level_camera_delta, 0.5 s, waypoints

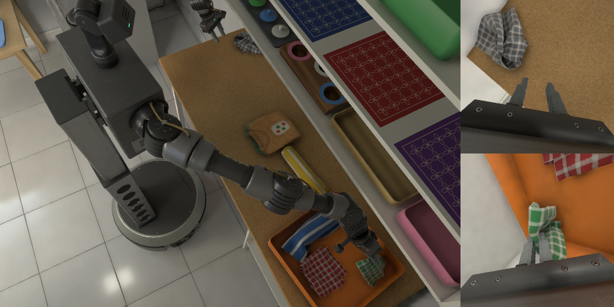R 536 1238 196, 54 72 -44, -36 67 65, 9. L -19 1240 1229, 41 91 -9, -58 18 -80, 37. Base. Camera 2175, 2 90 44, 100 -2 0

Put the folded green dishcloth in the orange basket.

R472541543516502522497 L500500500 B500500500
